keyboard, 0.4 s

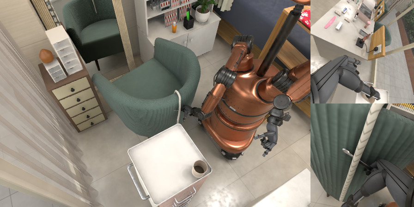R 151 1361 794, -54 84 -6, -21 -7 98, 50, tips 14 -25 96, 19 38 45, 4 37 42, -10 36 44. L 441 922 364, -84 20 -51, -49 -68 54, 61, tips 13 11 103, 13 -89 104, 5 -36 62, -8 -34 56. Camera 1971, -2 84 54, 100 3 0

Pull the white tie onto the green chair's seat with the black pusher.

R> d2 r27 s2 k3 q2 j2 x1
